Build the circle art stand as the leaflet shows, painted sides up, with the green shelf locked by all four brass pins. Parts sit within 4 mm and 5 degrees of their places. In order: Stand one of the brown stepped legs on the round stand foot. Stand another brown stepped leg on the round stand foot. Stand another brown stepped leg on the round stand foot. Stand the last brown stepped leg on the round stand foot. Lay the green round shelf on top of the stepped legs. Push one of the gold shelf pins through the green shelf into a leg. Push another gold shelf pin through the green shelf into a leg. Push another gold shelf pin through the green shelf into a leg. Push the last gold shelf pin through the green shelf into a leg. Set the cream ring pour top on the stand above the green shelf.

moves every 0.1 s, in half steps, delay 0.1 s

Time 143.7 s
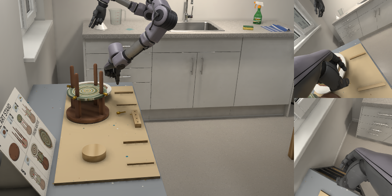C524 R413619830465565433480565574026t516526624i522568626m505567625r489540566l473538559e510601857 L467671696509600503544499410011t515471624i522435626m505456574r489460566l473463559e526571649

L547556420497468500500
L543552424497468500500
L534546432499472501500
L523536444499476501500
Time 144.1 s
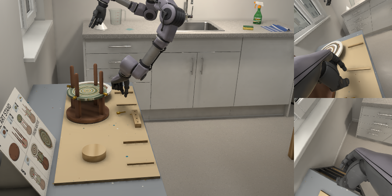C524 R413619830464565433480565574026t516526624i522568626m505567625r489540566l473538559e510601857 L475681681509600504561498421011t515471624i522435626m505456574r489460566l473463559e532571652

L514526458499482501500
L506514475499490501500
hold
L497500500
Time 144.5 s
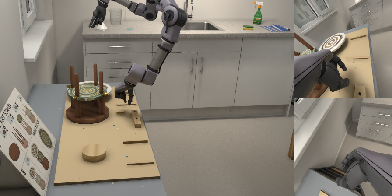C524 R413619830464565433480565574026t516526624i522568626m505567625r489540566l473538559e510601857 L479686672508600505571498429011t515471624i522435626m505456574r489460566l473463559e534573655

hold
L497502500
L489512497
L480524494
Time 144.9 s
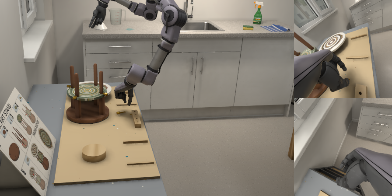C524 R413619830464565433480565574026t516526624i522568626m505567625r489540566l473538559e510601857 L479687672507600505571498429011t515471624i522435626m505456574r489460566l473463559e533573655

L476528493
L476528490
L475526489
L473526490
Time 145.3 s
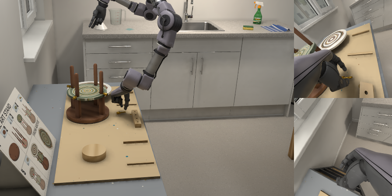C524 R413619830464565433480565574026t516526624i522568626m505567625r489540566l473538559e510601857 L474693670507600505571498429011t515471624i522435626m505456574r489460566l473463559e529579657

L475522489
L477520489
L483518491
L489516497
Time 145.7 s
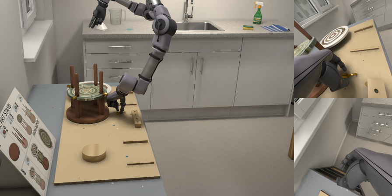C524 R413619830464565433480565574026t516526624i522568626m505567625r489540566l473538559e510601857 L469697667507600505571498429011t515471624i522435626m505456574r489460566l473463559e523584659

hold
L499504499
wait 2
L501504499497500500500i500502500
Lt500496501i499506500
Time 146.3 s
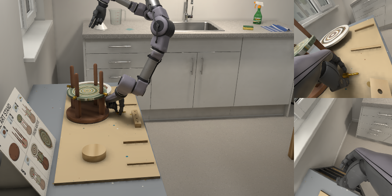C524 R413619830464565433480565574026t516526624i522568626m505567625r489540566l473538559e510601857 L468699668507600505571499429010t515471624i522436626m505456574r489460566l473463559e521586660

hold
Lt500495500i499507499
L501504496t500494499i499508499
Lt500494499i499508499
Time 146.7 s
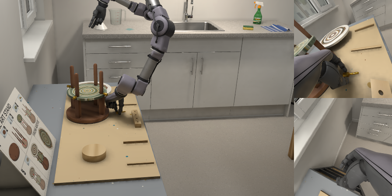C524 R413619830464565433480565574026t516526624i522568626m505567625r489540566l473538559e510601857 L468698668507600505571499429005t515468625i522438626m505456574r489460566l473463559e522586660

Li499509499
Lt500498499i499507497
Lt501494498i499512495m500500498r500500498l500500499
Lt502489496i499517493m500500497r500500497l500500497
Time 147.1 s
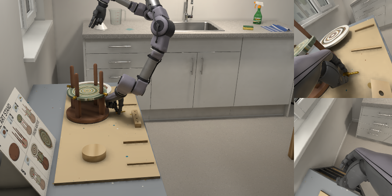C524 R413619830464565433480565574026t516526624i522568626m505567625r489540566l473538559e510601857 L467698668507600505571499429001t515464624i522440627m505456574r489460566l473463559e522586660

L506502497t502487496i499515495m500500497r500500497
L508494500i499514495m500500497r500500497l500500498
L514486503m500500497r500500497l500500498
L523478509m500500497r500500497l500500498
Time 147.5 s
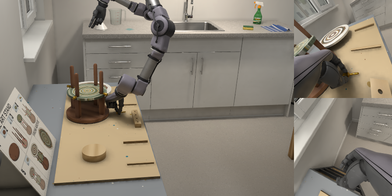C524 R413619830464565433480565574026t516526624i522568626m505567625r489540566l473538559e510601857 L468698668507600504571498429000t514465624i521443626m505456571r489460562l473463556e522586660

L530474513m500500497r500500497l500500498
L534468514
L531466514m500500497r500499497l500499498
L528466511
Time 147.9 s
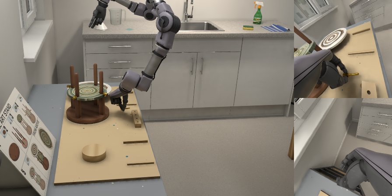C524 R413619830464565433480565574026t516526624i522568626m505567625r489540566l473538559e510601857 L474693670507600504571498429000t514465624i521443626m505456567r489460559l473463554e528580658

L527468510t504487496m500500497l500499498
L517480509m500499498r500499499
L506492503
Lm500499499r500498499l500499499
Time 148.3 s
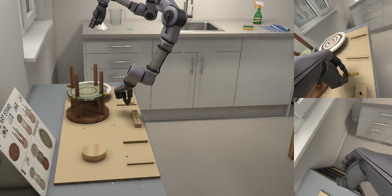C524 R413619830464565433480565574026t516526624i522568626m505567625r489540566l473538559e510601857 L479687672507600504571498429001t514465624i521443626m505456564r488459556l473461552e534573655

hold
L499498501
L497488506499504504500
L494476508496510510500
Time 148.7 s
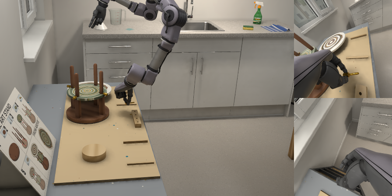C524 R413619830464565433480565574026t516526624i522568626m505567625r489540566l473538559e510601857 L479686672507600504571498429001t514465624i521443626m505455563r488457555l472460551e534573655

L491480508490516516500
L487490510486522523500
L487496515484526524500
L489498517483526525500
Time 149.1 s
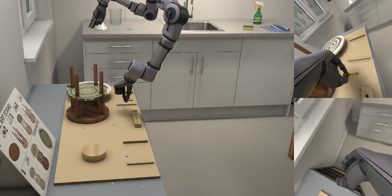C524 R413619830464565433480565574026t516526624i522568626m505567625r489540566l473538559e510601857 L476683674494600496561501421001t514465624i521443626m505455563r488457555l472460551e537570656

L487498515483526525500
L487498515483526525500
L487496515483526525500
L489498517483524525500
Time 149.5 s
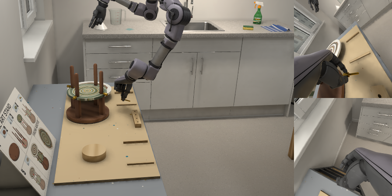C524 R413619830464565433480565574026t516526624i522568626m505567625r489540566l473538559e510601857 L473682677477597488546500411001t514465624i521443626m505455563r488457555l472460551e539571659

L489498517481524524500
L486496517481526524500
L486496517481526524500
L487496518481524524500
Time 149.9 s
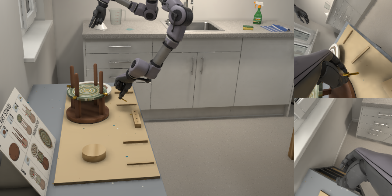C524 R413619830464565433480565574026t516526624i522568626m505567625r489540566l473538559e510601857 L470681680457589482530495405001t514465624i521443626m505455563r488457555l472460551e542573664

L489498517481524524500
L489498517479524524500
L487496515479524524500
L487494518479524524500
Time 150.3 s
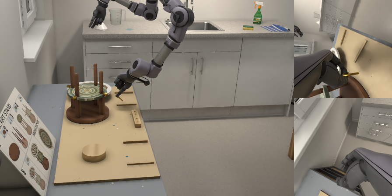C524 R413619830464565433480565574026t516526624i522568626m505567625r489540566l473538559e510601857 L467680683439577480514485402001t514465624i521443626m505455563r488457555l472460551e544575669

L486494517479526524500
L487496518479526524500t503486495i499512495l500499500
L487496515479524524500
L489496517479522524500
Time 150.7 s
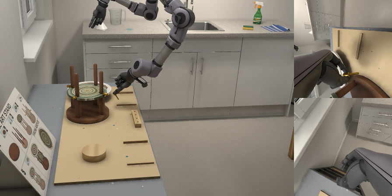C524 R413619830464565433480565574026t516526624i522568626m505567625r489540566l473538559e510601857 L463679687424562482500472404001t514465624i521443626m505455563r488457555l472460551e546577674

L489494517479524524500
L487494515479522524500
L487494515477522525500
L486496517477522525500
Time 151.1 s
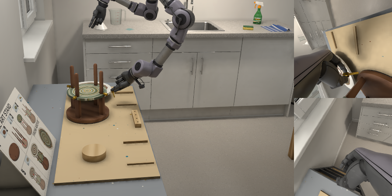C524 R413619830464565433480565574026t516526624i522568626m505567625r489540566l473538559e510601857 L460677691412545487491457410001t514464624i521442626m505455563r488457555l472460551e547579679

L486494517477522525500
L487492515479522524500
L489494514477522523500
L487494515476522524500
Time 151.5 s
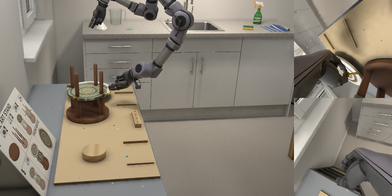C524 R413619830464565433480565574026t516526624i522568626m505567625r489540566l473538559e510601857 L457675694404526496487441420001t514464624i521442626m505455563r488457555l472460551e546581682

L486492514477520525500
L486492514477520525500
L486492511476520527500
L483490511476520527500
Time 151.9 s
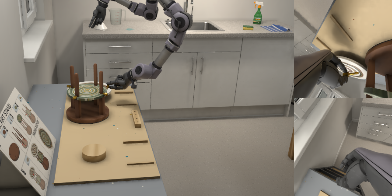C524 R413619830464565433480565574026t516526624i522568626m505567625r489540566l473538559e510601857 L454673698401509508488426433001t514464624i521442626m505455563r488457555l472460551e545583685

L483490508476518524500
L483490506476518524500
L483490503479518524500
L483490500480516523500
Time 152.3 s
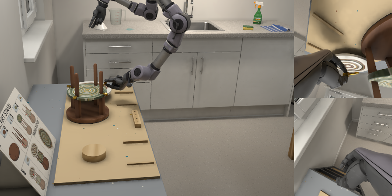C524 R413619830464565433480565574026t516526624i522568626m505567625r489540566l473538559e510601857 L451670700403493522494414449001t514464624i521442626m505455563r488457555l472460551e543586686

L483494489486510514500
L482496479491506508500
L486498480
hold
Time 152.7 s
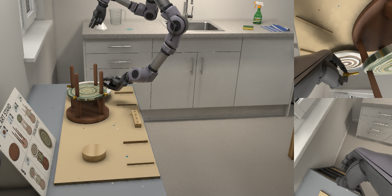C524 R413619830464565433480565574026t516526624i522568626m505567625r489540566l473538559e510601857 L447668698406484532501409459001t514464624i521442626m505455563r488457555l472460551e540587683

hold
hold
L497500492
L494498483499500501500
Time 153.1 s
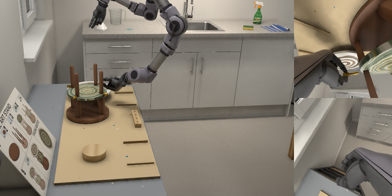C524 R413619830464565433480565574026t516526624i522568626m505567625r489540566l473538559e510601857 L447668698406484532501409459001t514464624i521442626m505455563r488457555l472460551e540587683

L494498483
L497500489
L497500494
L496500493
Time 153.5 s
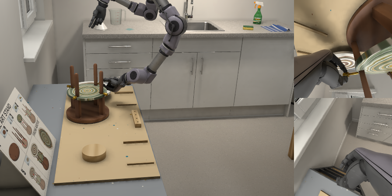C524 R413619830464565433480565574026t516526624i522568626m505567625r489540566l473538559e510601857 L446668695407484532502409459001t514464624i521442626m505455563r488457555l472460551e539587681

L496500493t504487495
L497500492
hold
hold
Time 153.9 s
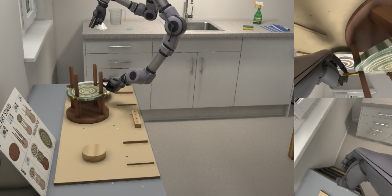C524 R413619830464565433480565574026t516526624i522568626m505567625r489540566l473538559e510601857 L445668694406484532502409459001t514464624i521442626m505455563r488457555l472460551e538587680

hold
L497500494
L494500489
L492500486
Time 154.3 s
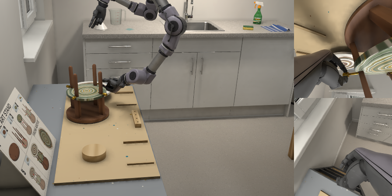C524 R413619830464565433480565574026t516526624i522568626m505567625r489540566l473538559e510601857 L445668693406484532502409459001t514464624i521442626m505455563r488457555l472460551e538587679

L493500484
L494500486
L494502489
hold
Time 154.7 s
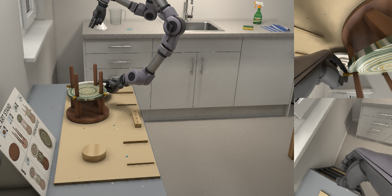C524 R413619830464565433480565574026t516526624i522568626m505567625r489540566l473538559e510601857 L443668690407484532502409459001t515464623i521442626m505455563r488457555l472460551e536588677

L499500496
hold
hold
Lt503490497i499510497
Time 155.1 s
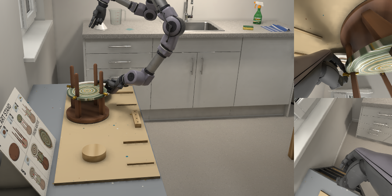C524 R413619830464565433480565574026t516526624i522568626m505567625r489540566l473538559e510601857 L443668689407484532502409459001t515464623i521442626m505455563r488457555l472460551e536588676

Lt501497499i500503499
Lt500501500i500499500
hold
Lt500501500i500499500
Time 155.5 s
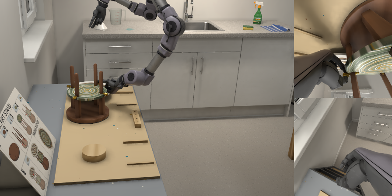C524 R413619830464565433480565574026t516526624i522568626m505567625r489540566l473538559e510601857 L443668689406484532502409459003t514466624i522441626m505455563r488457555l472460551e536588676

hold
Lt500503500i500497500
Lt501505500i501495499m500501503r500501503l500501502
Lm500501506r500503506l501502505
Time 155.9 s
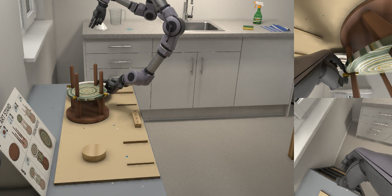C524 R413619830464565433480565574026t516526624i522568626m505567625r489540566l473538559e510601857 L443668689406484532502409459006t514468624i522438626m505455563r488457555l472460551e536588676

Li500498500r500503506l501503506
L501500504m500500506r500502506l500501505
L508500520m500500506r500500505l500500504
L517500537t500500501l500500502
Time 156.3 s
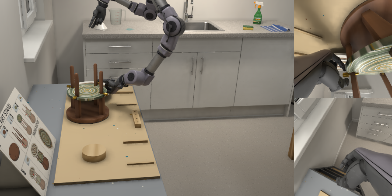C524 R413619830464565433480565574026t516526624i522568626m505567625r489540566l473538559e510601857 L443668689406484532502409459010t515471624i522435626m505456569r489460562l473462557e536588677

L522500548r500500502
L520498548
L514500531
L506500511l500500501
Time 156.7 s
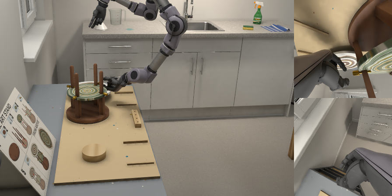C524 R413619830464565433480565574026t516526624i522568626m505567625r489540566l473538559e510601857 L447668698406484531502409459010t515471625i522436626m505456574r489460566l473462559e540587683

hold
hold
Lt500501500
Lt500505500i501494501
L500500500t500517502i502481503
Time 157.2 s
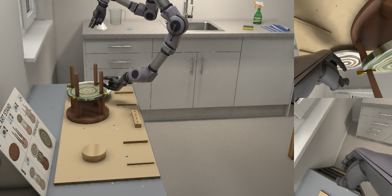C524 R413619830464565433480565574026t516526624i522568626m505567625r489540566l473538559e510601857 L448668699406484532502409459010t515471625i522436626m505456574r489460566l473462560e541587684

Lt500530501i503468501
Lt500531499i503468497
Lt500524496
hold
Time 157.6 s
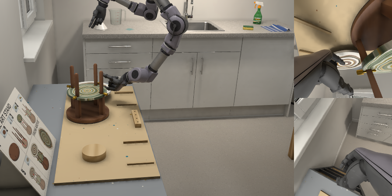C524 R413619830464565433480565574026t516526624i522568626m505567625r489540566l473538559e510601857 L448668699406484532502409459055t515500626i525404627m505456574r489460566l473462560e541587684

hold
hold
hold
L511504475501506501500t500491502i499504501
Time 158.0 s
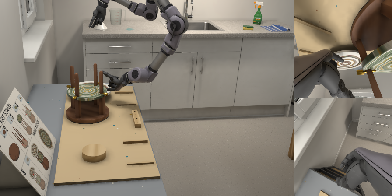C524 R413619830464565433480565574026t516526624i522568626m505567625r489540566l473538559e510601857 L448668699406484532502409459071t515512623i526397625m505456574r489460566l473462560e541587684

L524506445501514501500t500488502i499507501
L537508418500522500500t500486501i499509500
L541508408500526500500t500488496i499506499
L544506400500530500500t501490491
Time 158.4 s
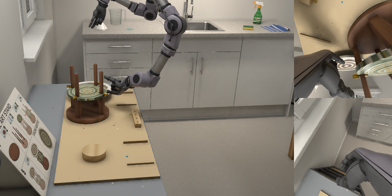C524 R413619830464565433480565574026t516526624i522568626m505567625r489540566l473538559e510601857 L453669688411484542497409459051t515498625i525407627m505456574r489460566l473462560e537586676

L542502397499530499500t501491488i500504497
L539498394497528494500t500492487i499507492
L532496396496528493500t500491492i500509488
L523492401494526491500t500490496i500509487
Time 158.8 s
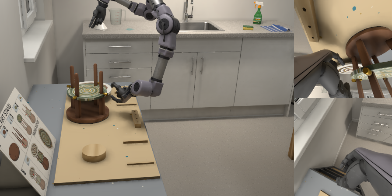C524 R413619830464565433480565574026t516526624i522568626m505567625r489540566l473538559e510601857 L462670667421486560487409461034t516485610i524416621m505456574r489460566l473462560e528584662

L509490415494522491500t500492499i500509491
L495490443496516493500t500494500i499509496
L480492472497510497500i499510499
L484498493t500499500i500505500
